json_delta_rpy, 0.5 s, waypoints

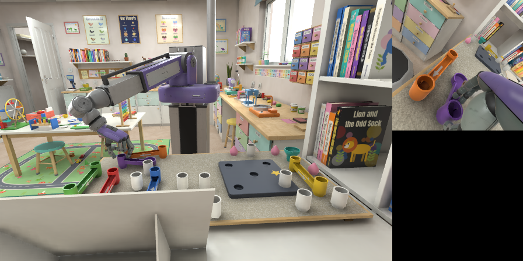R 577 -119 83, 0 0 -100, -26 97 0, 41, tips 15 19 122, 24 77 123, 6 75 122, -9 31 78, -18 32 70. Base. Camera 1247 318 415, -94 -18 -30, -18 98 -2

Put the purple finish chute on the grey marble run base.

{"arm": {"position": {"x": -0.2, "y": -0.3, "z": -3.7}, "rotation": {"roll": 0.0, "pitch": 0.0, "yaw": -0.1}, "grip": 0.17, "thumb": {"thumb_x": 0.9, "thumb_y": 15.2, "thumb_z": -2.4}, "index": {"index_x": -0.8, "index_y": -13.6, "index_z": -0.8}, "middle": {"middle_x": 0.0, "middle_y": -10.3, "middle_z": -1.3}, "ring": {"ring_x": 0.0, "ring_y": -0.3, "ring_z": -1.2}, "little": {"little_x": 1.0, "little_y": 0.0, "little_z": -1.0}}, "base": {"forward": -0.1, "left": 0.2, "turn_left": 0.0}}
